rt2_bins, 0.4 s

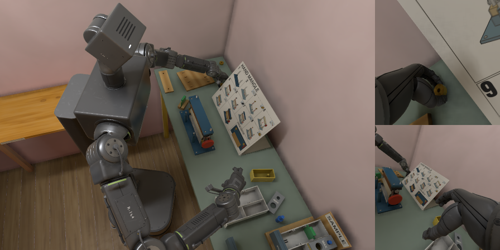R 483 -119 1093, -10 42 -90, 56 78 29, 67, tips 13 0 105, 20 79 106, 5 79 106, -8 34 55, -18 33 50. L 460 592 872, 0 0 -100, -81 -58 0, 22, tips 13 -20 104, 20 -54 105, 6 -55 105, -8 -34 48, -18 -34 44. Base. Camera 324 -517 2050, -3 55 -83, 99 11 3

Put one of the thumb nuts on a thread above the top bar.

0 128 128 128 128 128 128 43 128 128 128 128 128 128 128 128 128 128 128 128 128 128 128 111 118 175 141 109 111 233 128 125 127 128 129 127 127 129 127 128 128 128 128 128 128 128 128 128
